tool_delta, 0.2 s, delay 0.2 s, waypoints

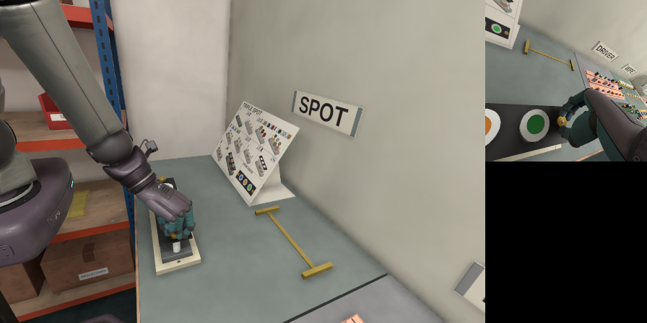R -128 381 402, 0 100 0, 99 0 -13, 13, tips 10 31 123, 24 59 125, 7 58 125, -10 42 56, -22 42 51. Base. Camera 472, 3 43 90, 100 -7 0

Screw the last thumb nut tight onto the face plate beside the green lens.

R501500500500500537487t513524491i498488495m499488494r500502499l500500500 B501500500
